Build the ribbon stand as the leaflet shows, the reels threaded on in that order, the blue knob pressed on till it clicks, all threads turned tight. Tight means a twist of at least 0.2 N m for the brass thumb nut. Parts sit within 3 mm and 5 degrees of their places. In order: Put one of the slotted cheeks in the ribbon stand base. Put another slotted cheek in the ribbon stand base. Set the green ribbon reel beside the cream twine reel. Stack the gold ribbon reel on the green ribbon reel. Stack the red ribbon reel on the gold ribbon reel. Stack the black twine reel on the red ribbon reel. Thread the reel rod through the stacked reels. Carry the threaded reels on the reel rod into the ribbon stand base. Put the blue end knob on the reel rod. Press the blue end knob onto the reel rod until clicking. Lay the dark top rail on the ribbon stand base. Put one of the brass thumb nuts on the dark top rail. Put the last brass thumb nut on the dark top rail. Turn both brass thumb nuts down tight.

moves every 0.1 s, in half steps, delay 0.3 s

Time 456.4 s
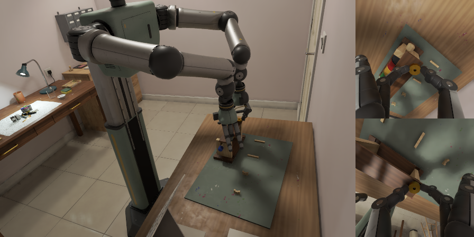C531 R529659460502600501508500400021t500479644i523598633m500518646r477596635e477555416 L550660494501600500600499500021t500521645i523402634m500482646r477402633e549558559

R497498502502604499500i500494504m500489496e498510501 L497498499499604498500i500506504m500513496
R496498500500604500500e502496503 L497498499499604498500
R496500500500604500500i500495503m500488496 L497498499500604500500t500493498i500504502r500503502
R497500502500604500500t500508497i500497501m500489496e503498505 L497498499500604500500i500502501r500503502
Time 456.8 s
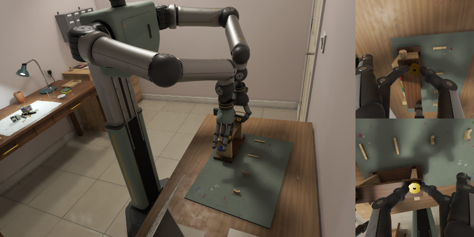C531 R529659460502600500437501422020t500480645i523589640m500518646r477589640e476560415 L550660493501600500572499431020t500519644i523411640m500482646r477408638e549553557

R497498502500604500500e506494506 L496500500500604500500
R497498502500602500500i500499500e506496506 L497500499500604500500i500502501
R497498502500604500500i500496502e499504503 L496498500500604500500
R497498502500604500500e504500507 L496498500500604500500
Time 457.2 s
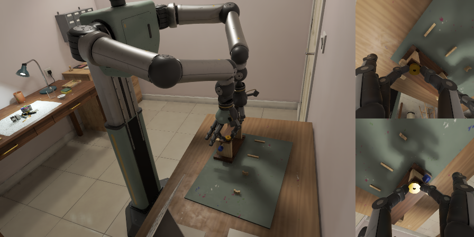C531 R529659460502600500400502491020t500479645i523583643m500517646r477589640e476561416 L550660493502600499502499400020t500520644i523417643m500482646r477412641e549548555

R498500501502606499500e506496506 L496500500500604500500e498492489
R498500501502604499500e506500506 L496500500500604500500
R498498501500596500500e503502505 L496500500500596500500
R498498501500562500500 L497500499500560500500
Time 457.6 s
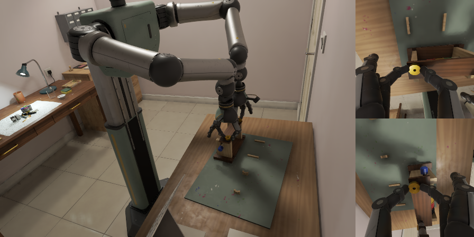C531 R529659460501600499423501563020t500479645i523580644m500517646r477589640e477560416 L550660493501600499431500428020t500520645i523418644m500482646r477414642e549543552

L497498499500522500500
hold
hold
Rt500507498i500499500m500492498 L497500502t500494498i500501500m500510496
